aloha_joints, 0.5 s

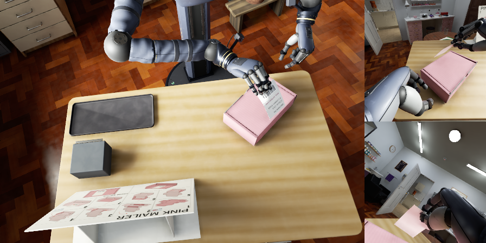R joints 85 28 -110 113 -27 -62 112, 587 43 180, 72 39 -57, 50 27 82, 0, tips 14 42 124, 20 53 126, 2 51 125, -12 46 120, -28 49 109. L joints 15 51 -17 131 50 -67 61, 472 178 114, 5 -55 -83, -100 -8 0, 13, tips 15 -27 124, 15 -67 126, 6 -43 74, -10 -40 66, -21 -39 60. Torso joints 705. Camera 1003 -280 943, -45 4 -89, 28 95 -10
[0.262, 0.899, -0.289, 2.281, 0.880, -1.176, 1.071, 0.13, 0.015, -0.027, 0.124, 0.015, -0.067, 0.126, 0.006, -0.043, 0.074, -0.010, -0.040, 0.066, -0.021, -0.039, 0.060, 1.476, 0.495, -1.918, 1.964, -0.464, -1.074, 1.960, 0.00, 0.014, 0.042, 0.124, 0.020, 0.053, 0.126, 0.002, 0.051, 0.125, -0.012, 0.046, 0.120, -0.028, 0.049, 0.109, 0.705]

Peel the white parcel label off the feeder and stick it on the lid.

[0.262, 0.899, -0.289, 2.281, 0.880, -1.176, 1.071, 0.13, 0.015, -0.027, 0.124, 0.014, -0.067, 0.126, 0.006, -0.043, 0.074, -0.010, -0.040, 0.067, -0.021, -0.039, 0.060, 1.475, 0.496, -1.918, 1.965, -0.465, -1.075, 1.960, 0.00, 0.019, 0.063, 0.114, 0.019, 0.035, 0.118, 0.004, 0.043, 0.121, -0.012, 0.045, 0.120, -0.028, 0.049, 0.109, 0.705]
